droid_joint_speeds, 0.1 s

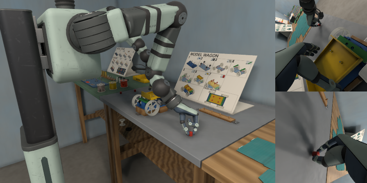R joints 106 2 18 124 65 29 51, 379 -300 18, -16 -34 -93, 86 -50 3, 3, tips 13 29 105, 13 52 105, 6 37 58, -9 34 52. L joints 115 11 35 101 1 -15 -88, 450 -7 95, 5 3 -100, 3 100 3, 81, tips 15 19 99, 18 -95 101, 4 -96 102, -11 -96 99. Torso joints 757. Base. Camera -120 -728 374, 51 81 -28, 84 -54 -4

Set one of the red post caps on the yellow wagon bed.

[0.11, 0.02, 0.02, 0.09, 0.00, -0.03, -0.01, 1.00, 0.000, 0.000, 0.000, 0.000, 0.000, 0.000, 0.000, 0.000, 0.000, 0.000, 0.000, 0.000, 0.07, 0.10, 0.14, 0.04, 0.16, -0.08, -0.01, 0.00, 0.000, 0.000, 0.000, 0.000, 0.000, 0.000, 0.000, 0.000, 0.000, 0.000, 0.000, 0.000, 0.001, 0.000, 0.000, 0.00]
